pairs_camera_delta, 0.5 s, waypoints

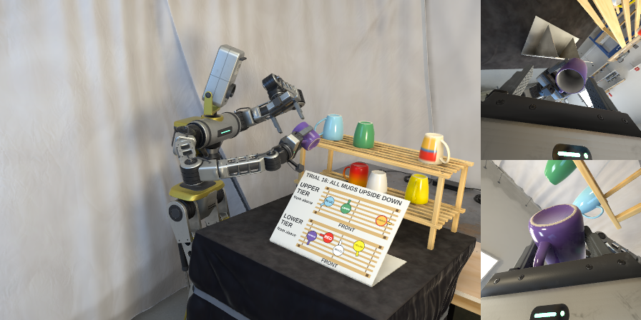R 254 -92 1826, 67 -46 58, -21 64 74, 76. L 202 -148 1908, 35 85 -38, 77 -50 -39, 98. Base. Camera 784, 3 -96 -29

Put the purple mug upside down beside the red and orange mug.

R: position x=-6 y=+48 z=+40 rotation rx=-31.2 ry=+12.7 rz=-14.0 grip=-25 | L: position x=-18 y=+64 z=+82 rotation rx=+4.9 ry=-2.9 rz=+2.3 | base forward=+0 left=+0 turn_left=+0.0
